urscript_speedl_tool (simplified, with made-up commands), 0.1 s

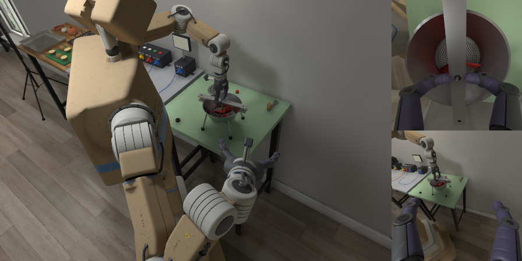R 81 581 500, 23 40 89, 95 12 -30, 126, tips 0 -74 146, 0 74 147. L 35 895 1086, 0 100 -1, 49 1 87, 20, tips 0 20 130, 0 -17 130. Base. Camera 1046, -7 70 71, 99 10 0

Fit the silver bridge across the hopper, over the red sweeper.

right: speedl(in_tool([0.000, 0.000, 0.000, 0.00, 0.00, 0.00]), a=5)
right: rq_move(0)
right: set_thumb([0.000, 0.000, 0.000])
right: set_index([0.000, 0.000, 0.000])
left: speedl(in_tool([0.000, 0.000, 0.000, 0.00, 0.00, 0.00]), a=5)
left: rq_move(245)
left: set_thumb([0.000, 0.000, 0.000])
left: set_index([0.000, 0.000, 0.000])
set_base([0.000, 0.000, 0.00])
